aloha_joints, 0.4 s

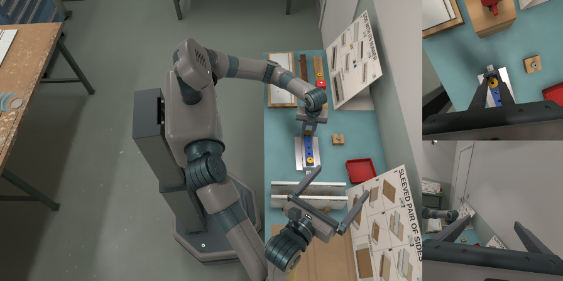R joints 34 49 42 134 -77 89 -2, 446 -365 1416, 73 67 -12, 68 -71 18, 128. L joints 47 22 -55 112 -125 115 141, 521 94 926, 0 0 -100, 95 -31 0, 28. Torso joints 807. Base. Camera 172 -716 2300, -6 52 -85, 99 -8 -12
[0.818, 0.387, -0.956, 1.953, -2.177, 2.015, 2.455, 0.22, 0.586, 0.848, 0.735, 2.334, -1.348, 1.556, -0.029, 1.00, 0.807, 0.000, 0.000, 0.000]

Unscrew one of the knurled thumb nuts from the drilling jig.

[0.815, 0.384, -0.951, 1.951, -2.180, 2.022, 2.873, 0.00, 0.588, 0.849, 0.732, 2.333, -1.348, 1.555, -0.028, 1.00, 0.806, 0.000, 0.000, 0.000]
